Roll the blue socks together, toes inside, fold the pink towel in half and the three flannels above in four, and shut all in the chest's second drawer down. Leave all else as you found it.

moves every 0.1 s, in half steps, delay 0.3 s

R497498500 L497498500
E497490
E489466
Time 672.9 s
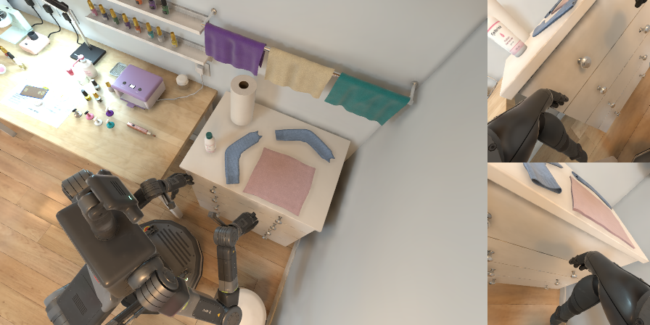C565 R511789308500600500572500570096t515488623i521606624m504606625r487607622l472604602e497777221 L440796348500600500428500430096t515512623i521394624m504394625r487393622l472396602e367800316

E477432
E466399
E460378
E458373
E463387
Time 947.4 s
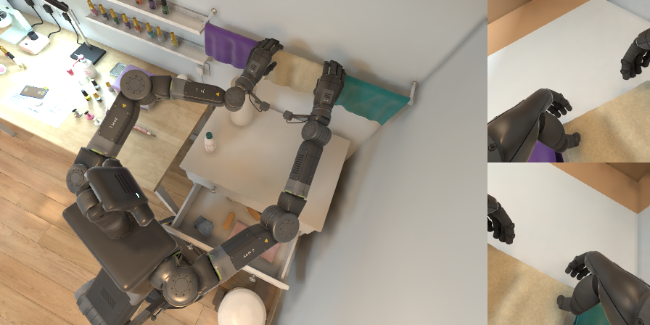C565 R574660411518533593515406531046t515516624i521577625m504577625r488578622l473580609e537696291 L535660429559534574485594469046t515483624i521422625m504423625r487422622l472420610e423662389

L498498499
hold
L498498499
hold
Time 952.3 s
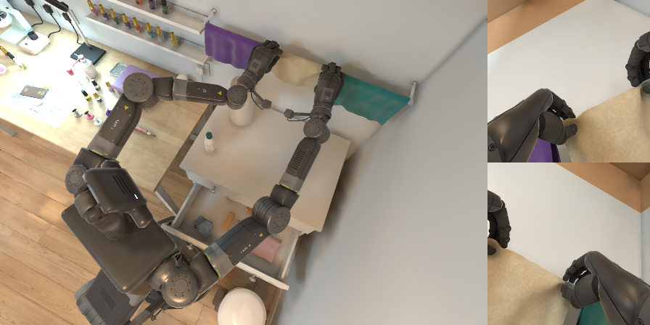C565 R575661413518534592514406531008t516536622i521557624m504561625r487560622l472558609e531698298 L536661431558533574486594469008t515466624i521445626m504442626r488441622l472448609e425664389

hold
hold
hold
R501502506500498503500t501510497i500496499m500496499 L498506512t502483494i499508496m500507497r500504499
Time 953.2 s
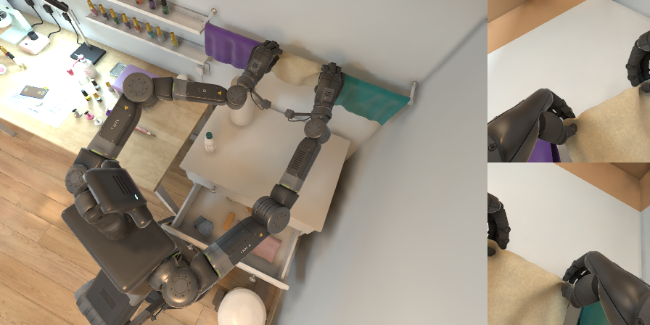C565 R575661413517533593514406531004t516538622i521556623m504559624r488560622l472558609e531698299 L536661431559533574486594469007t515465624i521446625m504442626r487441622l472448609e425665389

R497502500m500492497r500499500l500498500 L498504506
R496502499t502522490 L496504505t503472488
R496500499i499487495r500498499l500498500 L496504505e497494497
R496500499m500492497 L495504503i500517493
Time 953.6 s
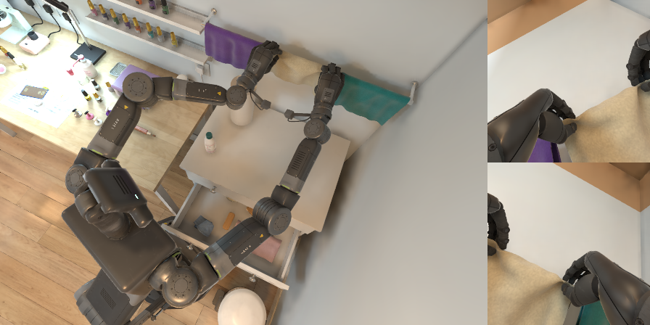C565 R575661413517533593514406531003t516539622i521556624m504558624r488558621l472557609e532698298 L536661430559533574486594470005t515464624i520445626m504442626r488442622l472449609e425664389

R497498497t502522490 L495504503m501511496
R495498496i499486495r500499500 L495504503l500501500
R495498496t502523490 L496502502
R495496496m501492497l500499500e509492489 L496502499m500510495
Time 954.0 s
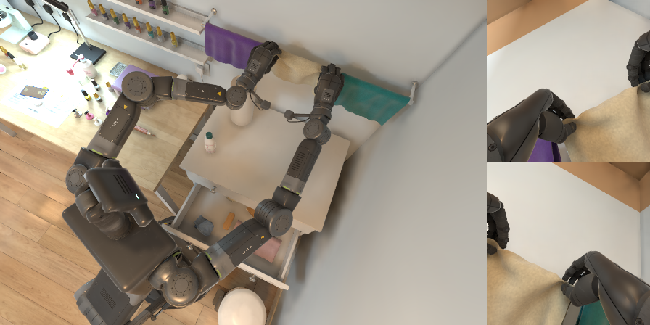C565 R574661412517533593514406531003t516539623i521556625m504558625r488557620l472554609e533698297 L536661430559533574486594470003t515462624i519445626m504444626r488444621l472449609e425663388

R494496495r500499500e510492488 L496502499t504473488
R495494493t502524489i498485494m501491497 L494502498
R492496494l500499500 Li501519492
R494494495r500499500 L494500498m501510496r500501500
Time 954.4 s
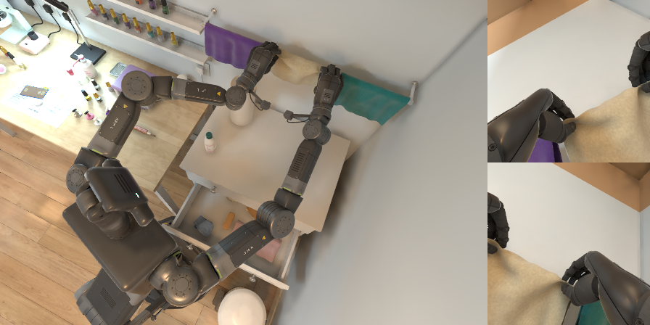C565 R574661412517534593514406531003t516539623i522556625m504557625r488557621l472554609e534698295 L535660430559533574486594469003t515462624i519444626m504444626r488446621l472450609e424663389

R495496493 L495498496
R495494493r500499500
Rm500492496r500499500 Li495518493r500501500l500501500
Rt503525489r500499500
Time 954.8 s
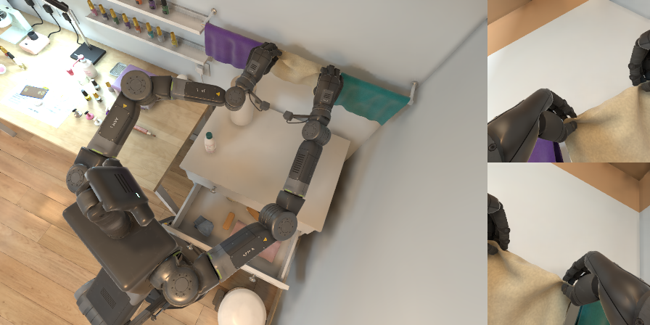C565 R574661411517534593515406531002t515539623i520556625m504556625r488556621l472553609e536697293 L535661429558533574486594469001t518462624i524445626m504446625r488446621l472450609e424663389

Ri500484494r500499500
Rr500499500l500499500 Lt501472487i496519492m501508496r500501500
Rr500499500 L497498497
R495498496m501491496r500499500
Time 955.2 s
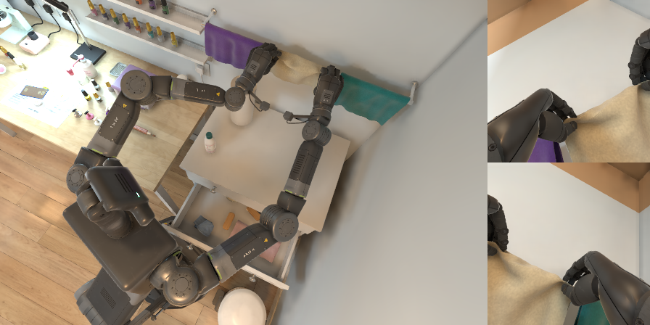C565 R574660411517534593514406531002t515539623i520556625m504556625r488555621l472553609e536696292 L535661429558533574486594469001t517462624i523445627m504447625r488447621l472451609e423662389

Rr500498500 Lr500501500
hold
hold
Rr500498499 Lr500501499
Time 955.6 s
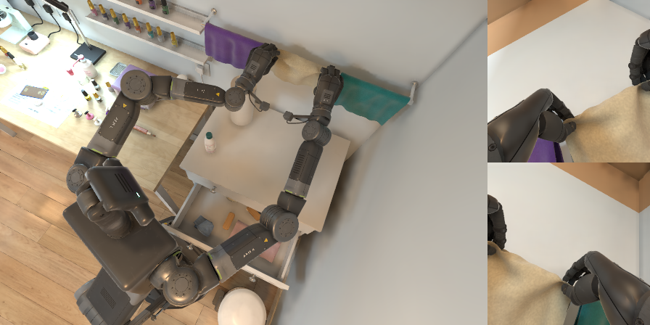C565 R574660411517534593515406531002t515539623i520556626m504556625r488554621l472552609e537696291 L535661429558533574486594469001t515462624i517444626m504447625r488448621l472451609e423662389

hold
Lr500501500
hold
hold
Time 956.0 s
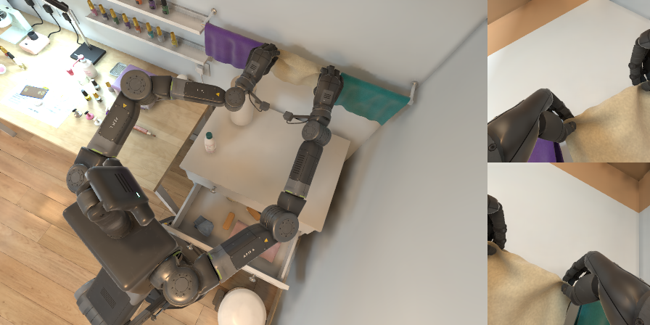C565 R573660410517534593515406531002t515539623i520556626m504556625r488552620l472552609e537696291 L535661429558533574486594469001t515462624i517444626m504447625r488449620l472451609e423662389

hold
Lr500501500
hold
hold
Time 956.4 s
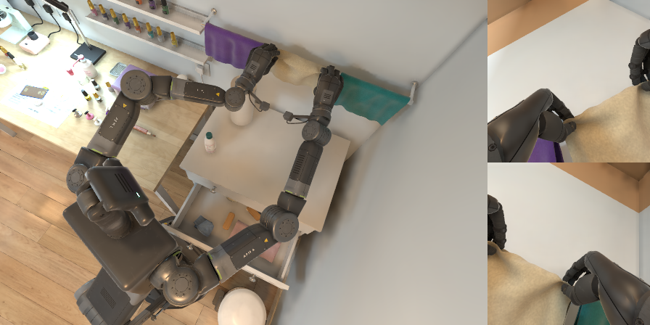C565 R574660410517534593515406531002t515539623i520556626m504556625r488551620l472552609e537696291 L535661429558533574486594469001t515462624i517444626m504447625r488450620l472451609e423662389

hold
Lr500501500
hold
hold
Lr500501500
hold
hold
Lr500501499
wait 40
R495492493t503526488i500483493 L495494496t503472487i503520492m500509496
R493490489499502502500t503527488 L493492492497500500500
R490484484496502502500 L491486485496500502500t503471487
R485484480496500502500m500491496 L491484480495500503500
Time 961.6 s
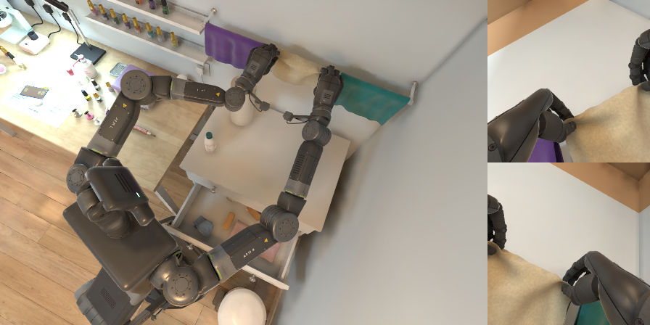C565 R574660410517534593515406531002t515539623i520556626m504556625r488551620l472552609e537696291 L535661429558533574486594469001t515462624i517444626m504447625r488453620l472451609e423662389

R482484478493498502500t503527487i500482493l501499500e513480477 L489482478495500503500
R485486477493500502500 L489484478493502502500i503521492
R488484477495502503500m501490496 L488482480493502502500
R489484478495502503500t504528487 L488484480493500502500m501509496
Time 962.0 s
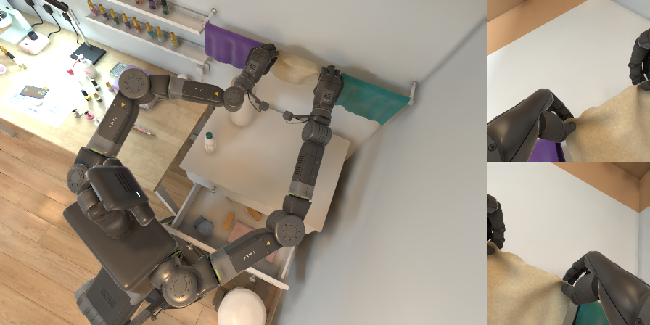C565 R573658409517535592515407533002t515539624i519556626m504556626r488551620l472552609e540689286 L534659427558536573485593467000t515461624i516444626m503447625r488453620l472451609e422661389

R488484483496500502500 L491486482t500470486m501508496
R490488487496500502500i502482493l500499500 L493488487497500500500
Rm501490495
L497494497499500502500
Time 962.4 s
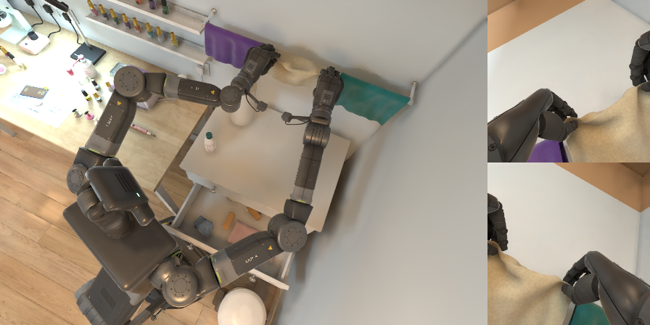C565 R571656404517539590517409537002t515539624i518556626m504555626r488551620l473551609e541692283 L532656423558540571483591463000t520461624i526445627m504450625r488453620l472451609e420658388

R496498499t502529486
hold
L496498499
hold
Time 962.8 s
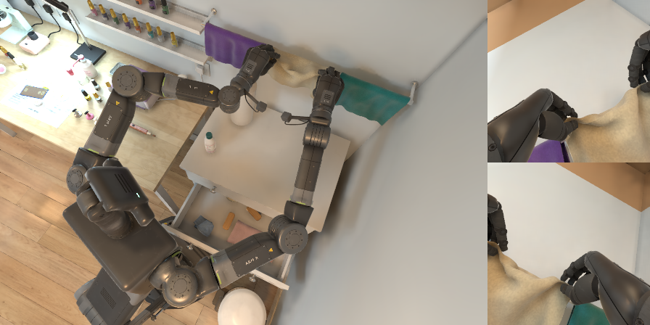C565 R570655403516541590518409538002t517538624i525554626m504555626r488551620l473550609e542692283 L531655421558541571482591461000t520461624i526445627m504450625r488453620l472451609e420657388

hold
hold
hold
hold
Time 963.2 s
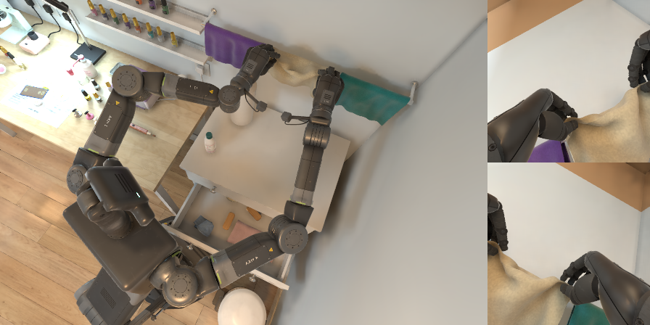C565 R570655403516541590518409538002t517538624i525554626m504555626r488551620l473550609e542692282 L531655421557541571482590461000t520461624i526445627m504450625r488453620l472451609e420657388

hold
hold
hold
hold
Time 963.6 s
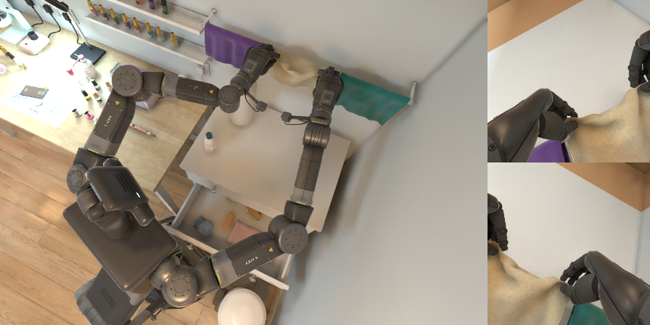C565 R570655403516541590518409538002t517538624i525554626m504555626r488551620l473550609e542692282 L531655421557541571482590461000t520461624i526445627m504450625r488453620l472451609e420657388

hold
hold
hold
hold
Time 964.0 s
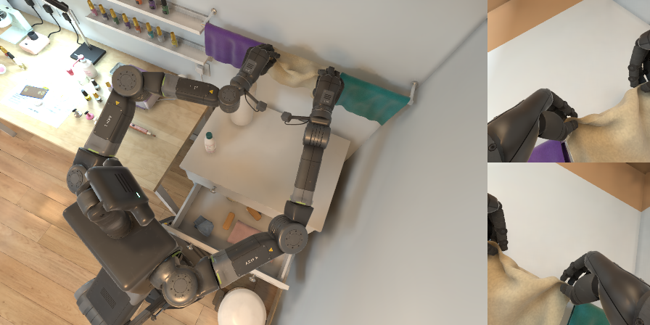C565 R570655403516541590518409538002t517538624i525554626m504555626r488551620l473550609e542692282 L531655421557541571482590461000t520461624i526445627m504450625r488453620l472451609e420657388

hold
hold
hold
hold
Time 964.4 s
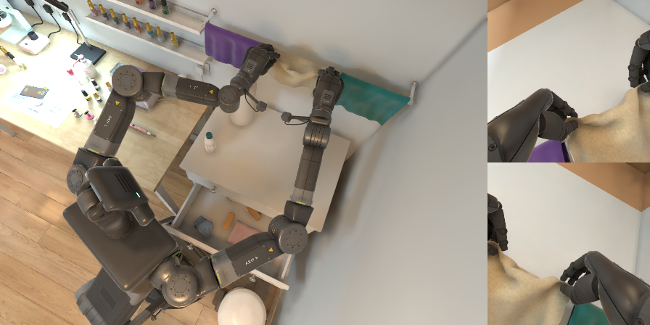C565 R570655403516541590518409538002t517538624i525554626m504555626r488551620l473550609e542692282 L531655421557541571482590461000t520461624i526445627m504450625r488453620l472451609e420657388

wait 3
R492492488498500499500 L493492489499500502500e501492496
R488486477497500500500 L488486477496500502500e495484493
R483480461493500502500 L482480462493500502500e493480492
R479480450492500504500 L477480453492500504500e488478493
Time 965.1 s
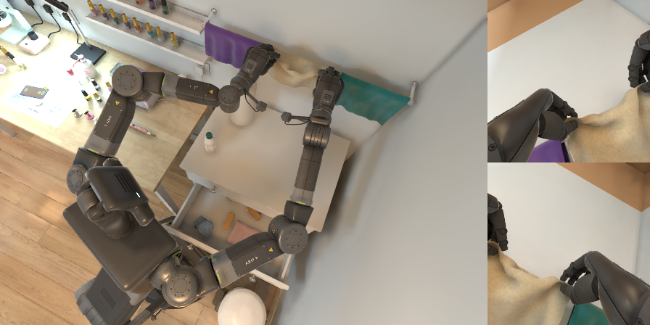C565 R570655403516541590518409538002t517538624i525554626m504555626r488551620l473550609e542692283 L531655421557542571482590461000t520461624i526445627m504450625r488453620l472451609e420657388

R477482440488500506500 L474482443489500504500e490474490
R476490437487498507500 L473488437487500507500
R478500436484500507500 L475500436484498507500
R481516438482500506500 L477516440482498509500
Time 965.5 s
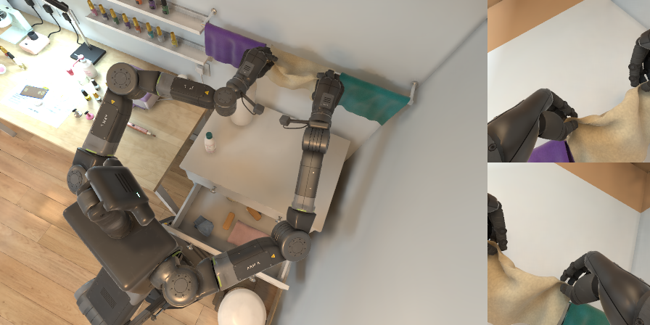C565 R567652395516545588520412542002t517538624i525554626m504555626r488551620l473550609e544692278 L528652414557546569480588457000t520461624i526445627m504450625r488453620l472451609e418653387

R484536443479500506500 L481536444481498511500e506494492
R486554447479500506500 L483554451481498511500e509500495
R490564456480500509500 L488562457481500511500e513506497
R493566464478500508500 L492564465481500511500e516516503
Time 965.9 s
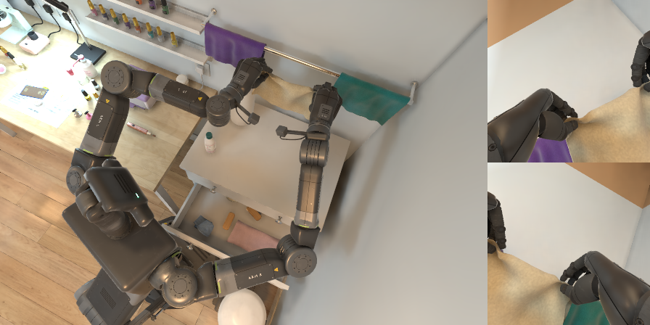C565 R564654383514555582524418552002t517538624i525554626m504555626r488551620l473550609e547692268 L524654401554556563477582448000t520461624i526446627m504450625r488453620l472451609e417649385

R495564471478500508500 L495566471480500512500e516516503
R497564475478500508500 L497568475480500512500e517520504
R500568477478500508500t502530486 L498568477480500512500e517520504
R501568480478498508500 L499570479480500512500e515524507
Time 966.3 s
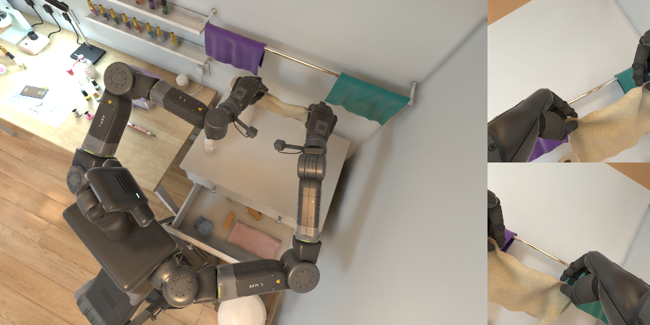C565 R562667374511567573528427562002t517538624i525554626m504555626r488551620l473550609e549695258 L522667393549567556471573438000t519461624i526446627m504450625r488453620l472451609e418650385

R501570483477498507500 L499570482480500512500e518528507
R501572483477498507500 L501574483480502512500e518530507
R503574484477500507500 L503574484478502511500e519530505
R501574486478500508500 L503572487478502511500m501507497
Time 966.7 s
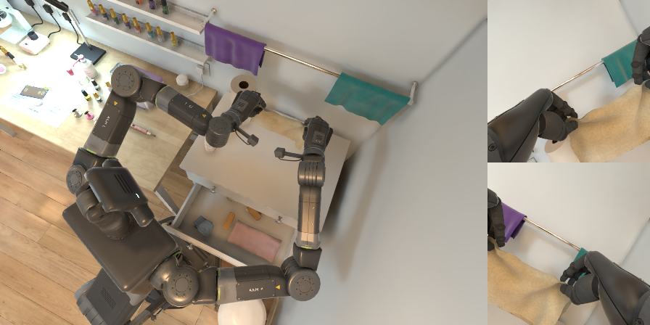C565 R563681369507577563531438572002t517537624i525553626m504555626r488551620l473550609e550696253 L522681388543578546466561429000t519461624i526446627m504450624r488453620l472451609e422654385

R502572488478500508500 L503572487480500512500
R503574490478498508500 L503572490480500512500
R503572490478498508500 L503574490480502512500e517534504
R503572490478498508500e499508504 L502574491480502512500e513534506
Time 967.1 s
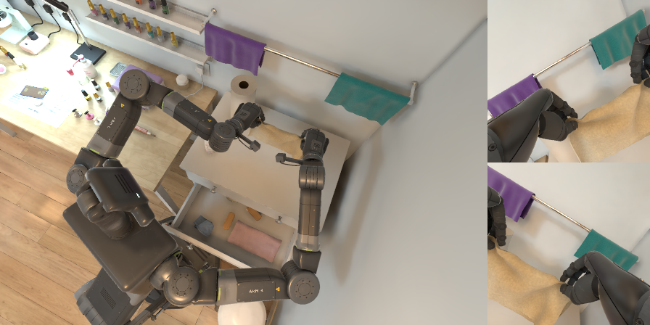C565 R564697366502586551534452581002t517537624i525553626m504554625r488551620l473550609e550699250 L523697385537586534461548421000t519461625i526446627m504450625r488453620l472451609e425660387

R502570491477500507500e498506509 L501572493480502512500e513534506
R502568494478500505500e497506510 L501568493481500511500e512536504
R499566494481500505500e497510513 L501566493481500511500e513536506
R501554496483498505500 L503554497485500509500e510532503
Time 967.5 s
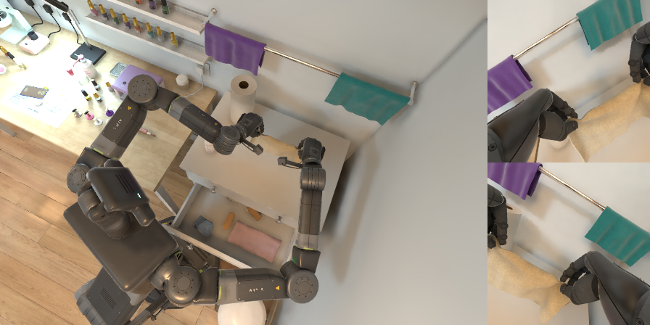C565 R565712363497593537535466587001t517537624i525553626m504554625r488551620l473550609e550702250 L524712382530593522457533416000t519462625i526446627m504450625r488453620l472451609e428667388

R500538497488500506500 L503538497489502507500e506522502
R498528499490500502500 L500528497492502504500
R498512499
L496504499
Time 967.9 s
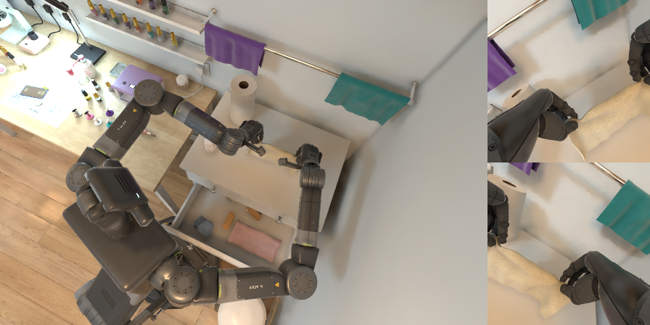C565 R565724362493597525536479591001t517537624i525553625m504554625r488551620l473550609e549703252 L524725381523597511455520413000t519462625i526447627m504450625r488453620l472451609e430673389

R497496500500500500500 L497496500500500500500
hold
L497498500
hold
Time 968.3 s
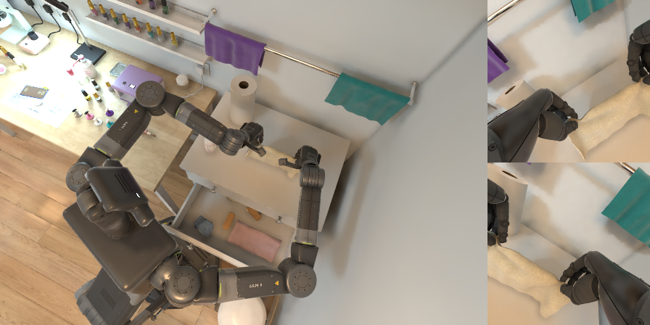C565 R566728361493597522536482592001t517537624i525553625m504554625r488551620l473550609e549704253 L524727380522597508454518413000t519462625i526447627m504450625r488453620l472451609e430676389

hold
R497496503
hold
R499496502
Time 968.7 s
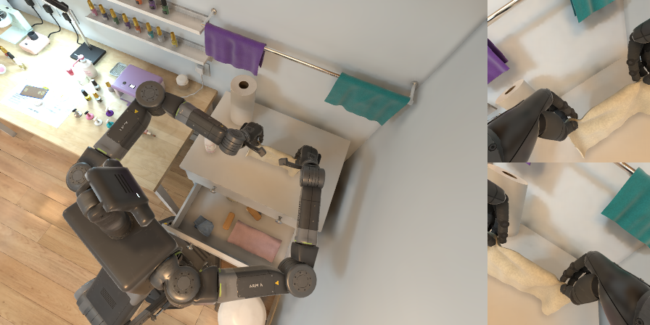C565 R566727362492597522536482592001t517537624i525553625m504554625r488551620l473550609e549704253 L524727380522597508454517413000t519462625i526447627m504450625r488453620l472451609e431676389

hold
hold
hold
hold
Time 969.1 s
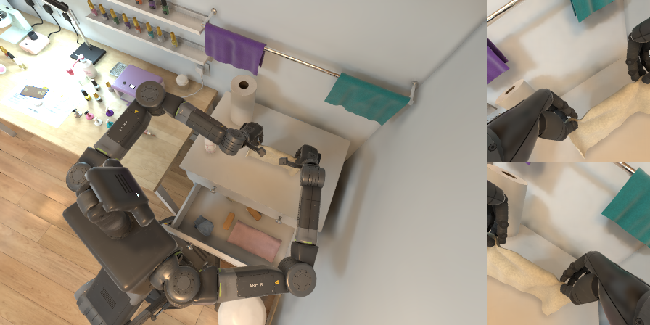C565 R566727362492597522536482592001t517537624i525553625m504554625r488551620l473550609e549704254 L524727380522597508454517413000t519462625i526447627m504450625r488453620l472451609e431676389

hold
hold
hold
hold
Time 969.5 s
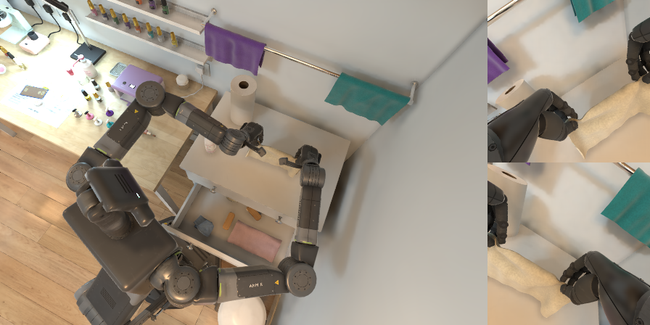C565 R566727362492597522536482592001t517537624i525553625m504554625r488551620l473550609e549704254 L524727380522597508454518413000t519462625i526447627m504450625r488453620l472451609e431676389

R495500496 L497500497
R493504492501502498500 L495504493503500500500
R491510485504502498500 L492510488503502500500
R488514480504504498500 L489514486506504499500
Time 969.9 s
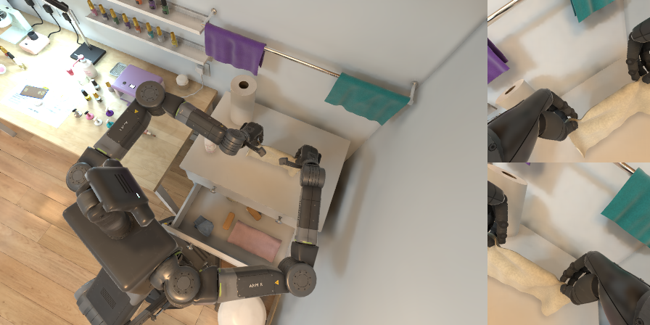C565 R566727362492597522536482592001t517537624i525553625m504554625r488551620l473550609e549704254 L524727380522597508454518413000t519462625i526447627m504450625r488453620l472451609e431676389

R486520473505504497500 L487520484506504499500
R481522472505504497500 L487522481507504498500
R483526471503504497500 L486524479
R483524471501504498500 L485524477503502500500
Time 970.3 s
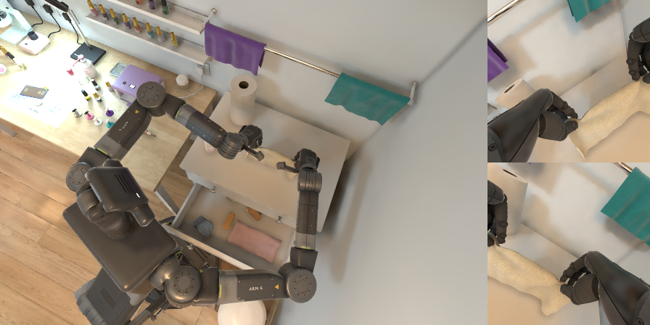C565 R565730359494597524538480590001t517537624i525553625m504554625r488551620l473550609e549705250 L523730378522597510453520414000t519462625i526447627m504450625r488453620l472451609e431676389

R483526471 L485526477500502500500
R484524472500502500500 L485526477500504500500e503508500
R484526472500504500500 L486526476
R483526473 L486524476500504500500
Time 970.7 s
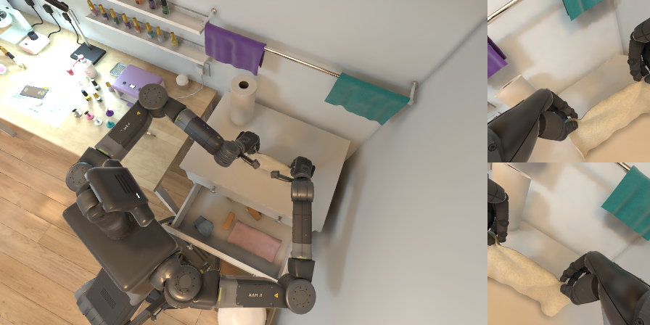C565 R562735353496596526540477589001t517537624i525553625m504554625r488551620l473550609e549708242 L521735374523596513451523416000t519462625i526446627m504450625r488453620l472451609e431679389

R483526473 L486526476
R483524473499502502500 L485526477500504500500
R483524473497504500500 L485526477
R483524473 L486524476499504502500
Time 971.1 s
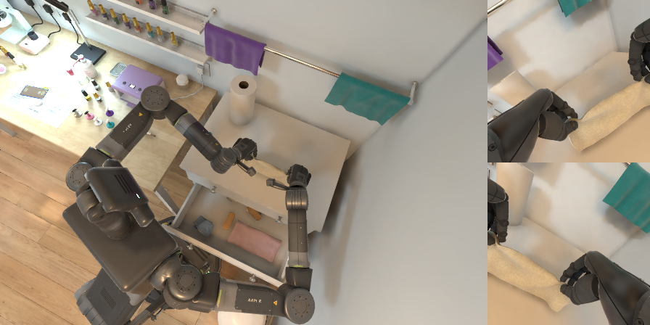C565 R559741348497596527542477588001t516537624i525553625m504554625r488551620l473550609e548710236 L519740370524596512449523417000t519462625i526446627m504451625r488453620l472451609e432681389

R485524475497502500500 L488524477
R483524473496502502500 L488524477496504502500
R483526473495504503500 L485526477495504503500e505510497
R483524473495504503500 L486526479493502505500
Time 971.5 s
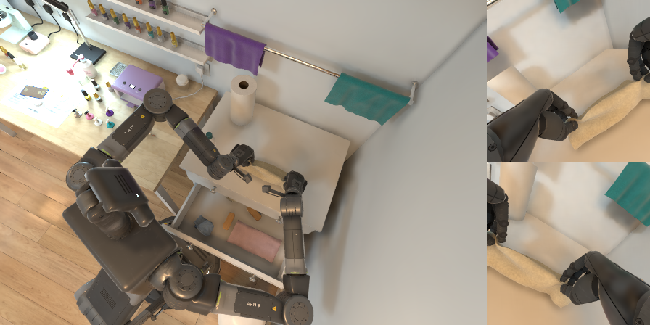C565 R556746343497597526543478587001t516537624i525553625m504554625r488551620l473550609e546711231 L517746365523597511448522418000t519462625i526446627m504451625r488453620l472451609e433684389

R485524475495504503500 L486524479493502505500
R486524473493502502500 L486526479493504505500
R485526475492502504500 L486524479493504502500
R482524475492502504500 L486524479495504503500
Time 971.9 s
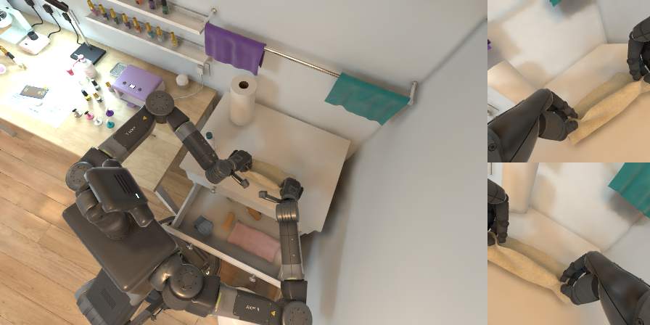C565 R553751337496597523546481587001t516537624i525553625m504554625r488551620l473550609e545711227 L514751360521597507446518418000t519462625i526447627m504451625r488453620l472451609e434686388

R485522477495504503500 L488520480495502503500
R488516480496504502500 L490518484495502503500
R491512485496502502500 L493514487496502502500
R493508489 L493508492496502502500
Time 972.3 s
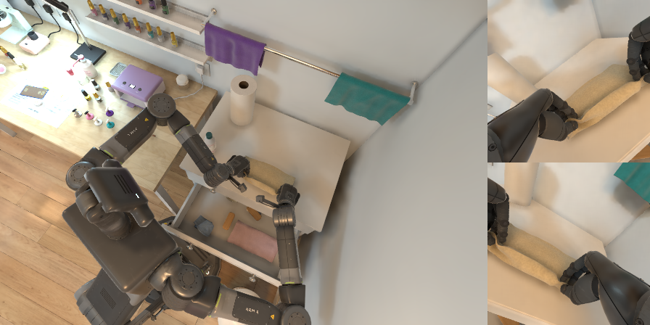C565 R551757332494598518548487587001t516537624i525553625m504554625r488551620l473550609e544712223 L512756356519598503443514419000t519462625i526447627m504451625r488453620l472451609e435690388

R495504493 L495504496
L496500499
hold
hold
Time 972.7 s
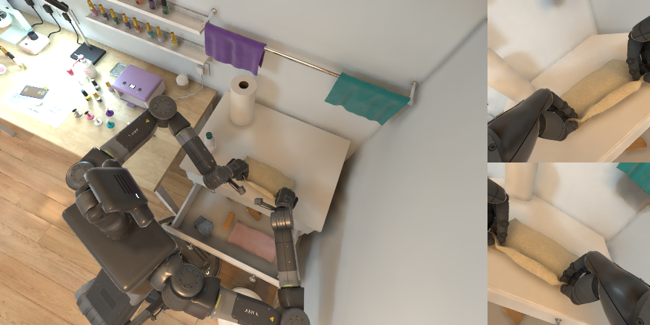C565 R549759329493598516549489586001t516537624i525553625m504554625r488551620l473550609e544712221 L511759354517598500442510419000t519462625i526447627m504451625r488453620l472451609e435692388

hold
R495498496496500502500 L495498496
R493496492494502501500m500491496 L495496493499500502500e504492498
R490496490493502502500t501522491i495490496m500496498r500503501l499504501e504486498 L492496488497502503500t499478490i494513494m500501498r500496501l499496501
R490496487t500511497i496496498m500499499r500504501l499506501e501488496 L490496487496502502500t497489496i495507497m500498499r500494502l500495500
R489496486495500503500t500496500i498508500m500508500r500509501l499511500 L487498484495500503500t497504500i497496499m500490501r500489502l500488500
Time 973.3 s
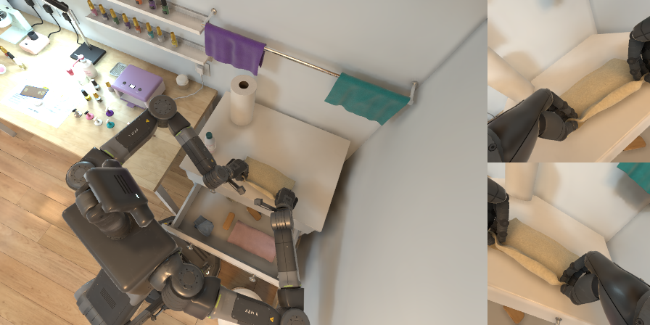C565 R549759329493598516549490587001t516537624i525553625m504554625r488551620l473550609e544712221 L511759354517598500442510419000t519462625i526447627m504451625r488453620l472451609e435692388

R487498484t501500500i499503500m500502500r500504501l500505500 L487498484t497501500i498500498m500495501r499495501l501494500
R489496486t500494500i499508500m500507500r500507501l500506500 L489496486t497507500i498493499m500491501r499492500l500493500
R489494488t500489500i499511500m500510500r500509500l502508500 L490494487t498512499i498488498m500489500r500489500l501492500
R490490490t500485500i500515500m500515500r500510500l500513500 L490490490t499517499i498483498m500485500r500485500l500486500
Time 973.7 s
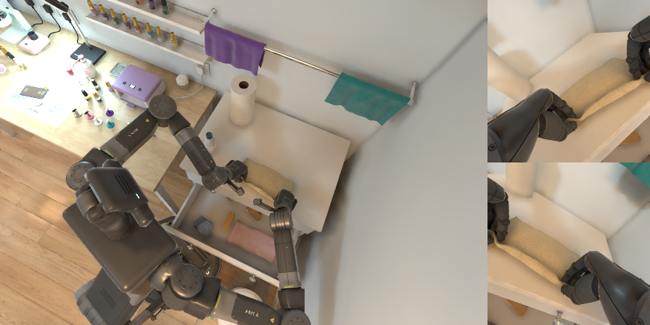C565 R548759326491599512550494586004t515537624i522556626m504557625r488556621l472556609e544710220 L509759351516599497442507419002t517462624i523443627m504446624r488446621l472445609e435691388

R492484494t500499500i501500500m500500501r500501500l500503500 L493484492t501501500i500499500m500499500r500499500l500497500
R497470497t500499500i501500500m500501500r500503500l500504500 L497470497t501501500i501500501m500499500r500498500l500496500
R499454504t500499500i500501500m500501500r500504500l500504500 L500456503t501503500i501497501m500496500r500495500l500494500
R502442510t500491500i499509500m500509500r500510500l500511500 L502442510t500511500i500489500m500488500r500487500l501487500e491464505
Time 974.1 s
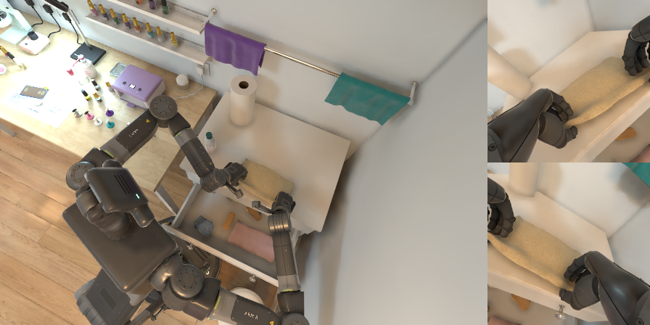C565 R546759324491599511550495586027t515526624i521568626m504569625r488566621l473567610e543709218 L508758348515599497442506419028t514474624i520432624m504432625r487433622l472433610e436691387

R503438515t500499500i499501500m500501500r500502500l500501500 L503440515t500502500i500498500m500498500r500498500l500497499e488460506
R506444521t500496500i500504500m500503500r500504500l500503499 L506444521t500504500i500497500m500496500r500497500l500496499
R508454522t500492500i500508500m500507500r500508500l500507499 L506456521t500508500i500493500m500493500r500493500l500493500
R504474514t500489500i500510500m500510500r500510500l501508500 L506472515l501494500
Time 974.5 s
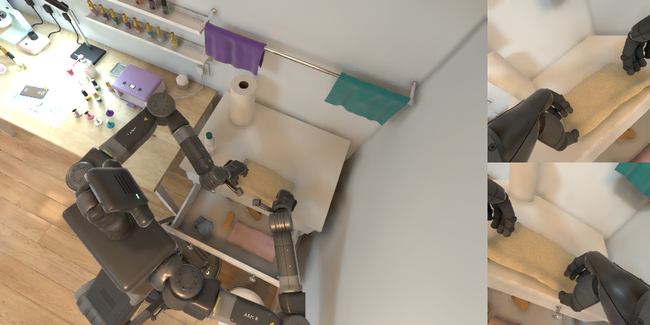C565 R546751324491599511550495587033t515523625i521571626m504572626r488572622l472574610e544707219 L508751349515599497442506419038t515479624i521427625m504427625r487426622l472424610e435687388

R501488506l501505500 L501488506l500496500
Rl500503500 Ll500498500
R498496499500500500500
hold
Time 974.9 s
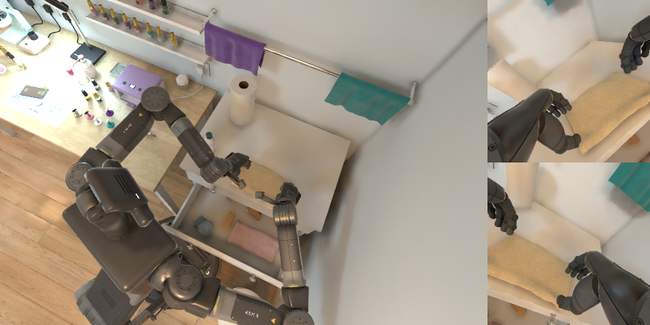C565 R548743328491599511550495587050t515515625i521579626m504579626r488580622l472581609e545706223 L509742352515599497442506419053t515487624i521419625m504419625r487419622l473417609e433682389

Rl500501500
R496498502500498500500t500498500i500503500m500502500r500502500l500502500 L496494502500502500500
R496498505500492500500l500502500 L493484502500504500500
R497496507500486500500 L486470504501506498500
